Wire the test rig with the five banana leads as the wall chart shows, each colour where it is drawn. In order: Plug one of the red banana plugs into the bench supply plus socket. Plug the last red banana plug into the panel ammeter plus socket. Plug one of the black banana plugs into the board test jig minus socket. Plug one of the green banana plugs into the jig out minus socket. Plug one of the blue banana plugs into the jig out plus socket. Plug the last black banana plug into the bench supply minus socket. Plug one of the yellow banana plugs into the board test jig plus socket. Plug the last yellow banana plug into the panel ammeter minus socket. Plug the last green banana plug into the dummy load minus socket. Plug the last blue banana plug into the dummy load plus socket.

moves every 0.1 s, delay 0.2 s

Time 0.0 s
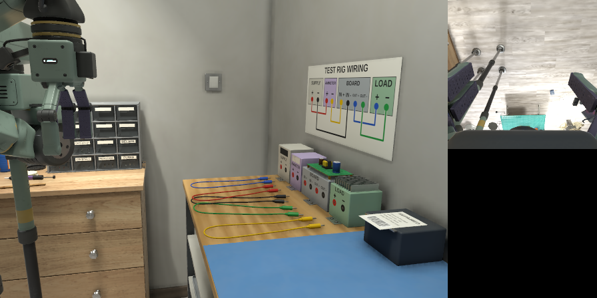C511 R446529373500600500519500402120e366510382

hold
B504500500
B515499500
B530499500
B543498500
B552498500
B559498500
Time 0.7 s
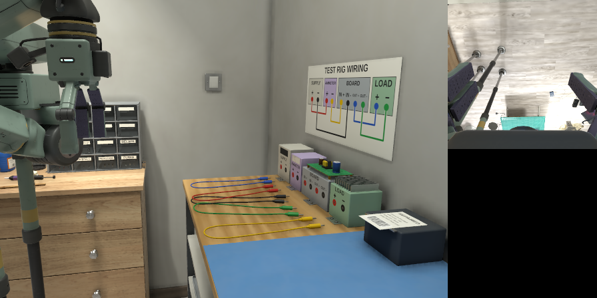C511 R459529376500600500519500402120e377510384

B561498500
B558498500
B552498500
B541498500
B530498500
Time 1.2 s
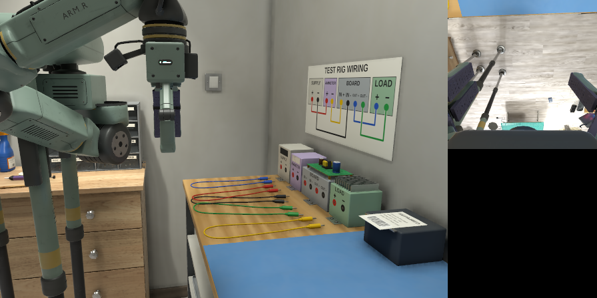C511 R490530380500600500519500402120e408510388

B516499500
hold
hold
hold
hold
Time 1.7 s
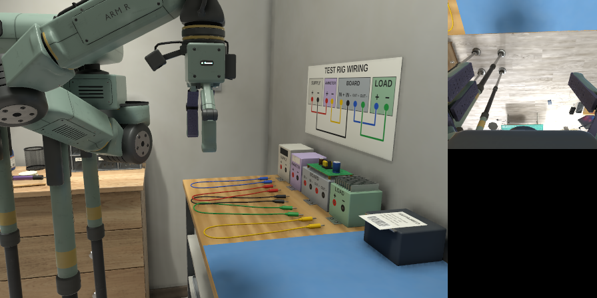C511 R495529381500600500519500402120e416510389

hold
hold
R501501503500500500460
R506506521500499500460
R511512540500498500460e504500499
R514514549500498500460
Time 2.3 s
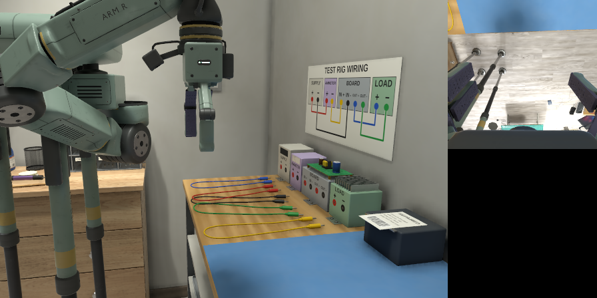C511 R497531384500600500519500402115e416510389

R515514551500498500460
R514514551501498500460
R514515551501497500460
R515515551501497500460
R515515551501498500460
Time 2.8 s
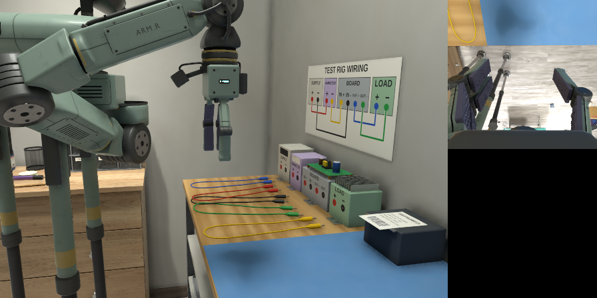C511 R504538411500600499523499403071e423510388

R514514550501498500464
R514514550501498499500e533499499
R514515551501498499500e543507497
R514515550501498500500e545505500
R514515550501497500500e543495507
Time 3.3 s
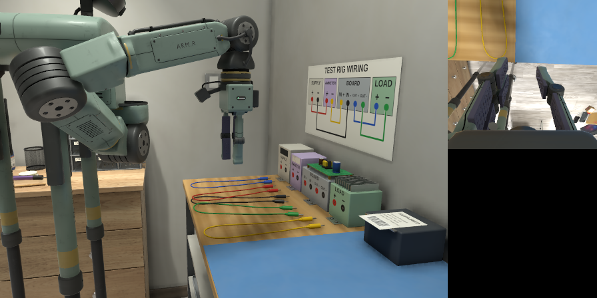C511 R510546436500600500526500404031e440509388

R515514551e547498509
R514514550500498499500e551505510
R514515550500498500500e550501515
R514514549501498500500e550503519
R515514550501498499500e552508521
